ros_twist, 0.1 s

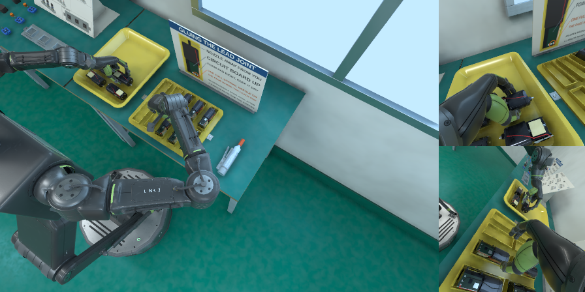R 427 -126 885, 8 -1 -100, 10 100 0, 63, tips 15 8 124, 24 86 126, 6 85 125, -10 40 63, -22 40 57. L 491 155 845, 1 -42 -91, -100 -1 0, 36, tips 15 -22 124, 23 -74 125, 6 -74 125, -10 -40 61, -21 -40 55. Base. Camera 145 -580 1797, 30 20 -93, 55 -84 0

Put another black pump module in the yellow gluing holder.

right_twist: {linear: {x: 0.099, y: 0.100, z: 0.097}, angular: {x: -0.05, y: 0.56, z: -0.79}}
right_gripper: {position: 0.063}
right_thumb: {thumb_x: 0.000, thumb_y: 0.000, thumb_z: 0.000}
right_index: {index_x: 0.000, index_y: 0.000, index_z: 0.000}
right_middle: {middle_x: 0.000, middle_y: 0.000, middle_z: 0.000}
right_ring: {ring_x: 0.000, ring_y: 0.000, ring_z: 0.000}
right_little: {little_x: 0.000, little_y: 0.000, little_z: 0.000}
left_twist: {linear: {x: 0.012, y: -0.019, z: 0.093}, angular: {x: 0.20, y: -0.40, z: 0.02}}
left_gripper: {position: 0.022}
left_thumb: {thumb_x: 0.000, thumb_y: 0.000, thumb_z: 0.000}
left_index: {index_x: 0.000, index_y: 0.000, index_z: 0.000}
left_middle: {middle_x: 0.000, middle_y: 0.000, middle_z: 0.000}
left_ring: {ring_x: 0.000, ring_y: 0.000, ring_z: 0.000}
left_little: {little_x: 0.000, little_y: 0.000, little_z: 0.000}
cmd_vel: {linear: {x: 0.000, y: 0.000}, angular: {z: 0.00}}
